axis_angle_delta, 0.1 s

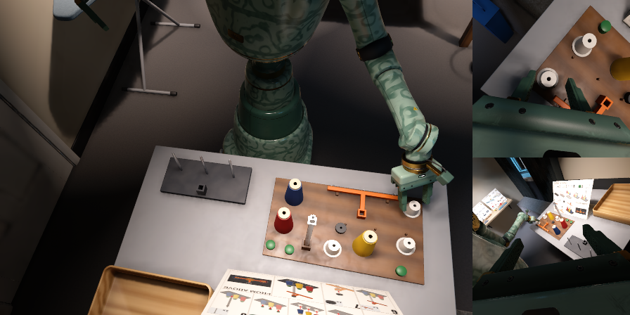R 401 -73 516, 7 91 -40, 96 -18 -23, 110. L 190 646 58, 27 40 -88, 82 -57 0, 56. Base. Camera 719 589 1020, -31 -38 -87, -64 76 -10

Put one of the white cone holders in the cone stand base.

right position: 0.0 0.0 0.0
left position: -0.3 0.3 -1.5; rotation: 0.77 0.25 -0.58 0.1
base: 0.0 0.0 0.0
